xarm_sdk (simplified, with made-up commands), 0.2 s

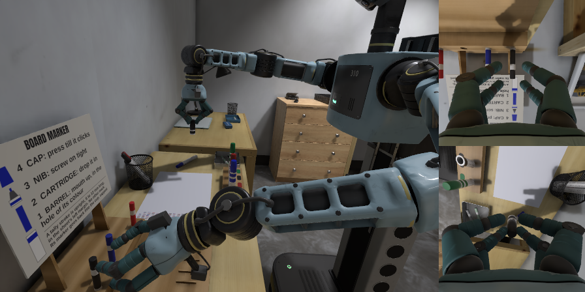R 599 -64 216, 1 0 -100, 96 28 1, 16, tips 19 -16 109, 19 16 109, -19 15 130, -19 -14 129. L 654 437 97, 87 -1 -50, 1 100 0, 30, tips 19 23 131, 19 -23 131, -19 -23 131, -19 22 131. Base. Camera 490 722 415, 1 -94 -34, -100 -3 4
right.set_servo_cartesian([599.1, -63.9, 216.1, 179.6, 0.0, 106.5])
right.set_gripper_position(121)
right.move_thumb(18.6, -15.9, 109.1)
right.move_index(18.6, 16.2, 109.0)
right.move_middle(-18.6, 14.6, 129.8)
right.move_ring(-18.6, -14.1, 129.1)
left.set_servo_cartesian([654.2, 437.4, 97.2, 179.5, 60.1, 179.0])
left.set_gripper_position(230)
left.move_thumb(18.6, 23.5, 131.3)
left.move_index(18.6, -23.0, 130.8)
left.move_middle(-18.6, -22.7, 131.0)
left.move_ring(-18.6, 22.4, 131.1)
base.move(0.0, 0.0, 0.0)

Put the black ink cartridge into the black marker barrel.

right.set_servo_cartesian([599.0, -64.0, 216.1, 179.6, 0.0, 106.5])
right.set_gripper_position(122)
right.move_thumb(18.6, -16.0, 109.1)
right.move_index(18.6, 16.4, 109.1)
right.move_middle(-18.6, 0.0, 123.1)
right.move_ring(-18.6, 0.3, 122.5)
left.set_servo_cartesian([654.0, 436.8, 97.2, 179.6, 60.1, 179.0])
left.set_gripper_position(229)
left.move_index(18.6, -23.3, 130.7)
left.move_middle(-18.6, -22.6, 131.0)
left.move_ring(-18.6, 22.7, 131.0)
base.move(-0.1, 0.0, 0.0)
